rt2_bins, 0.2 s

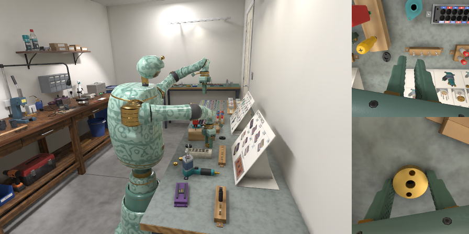R 435 152 13, 1 -2 -100, 46 -89 2, 48. L 403 407 326, 0 0 -100, 30 96 0, 14. Base. Camera 419 -1145 613, -15 94 -29, 99 14 -4

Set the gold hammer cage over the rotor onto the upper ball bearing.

0 129 128 128 128 128 128 168 128 128 128 128 128 128 222 128 128 128
